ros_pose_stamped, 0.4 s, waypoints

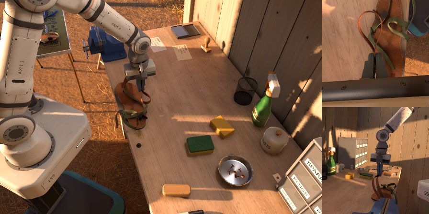R 272 405 996, -1 0 -100, -71 -70 1, 3. Camera 668 -233 1748, -28 59 -76, 90 44 0
pose: {position: {x: 0.2723, y: 0.4054, z: 0.9958}, orientation: {x: 0.922, y: -0.387, z: -0.003, w: 0.003}}
gripper: {position: 0.0027}

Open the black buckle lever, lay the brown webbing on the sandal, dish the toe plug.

pose: {position: {x: 0.2887, y: 0.3470, z: 0.9504}, orientation: {x: 0.922, y: -0.387, z: -0.001, w: 0.003}}
gripper: {position: 0.0002}
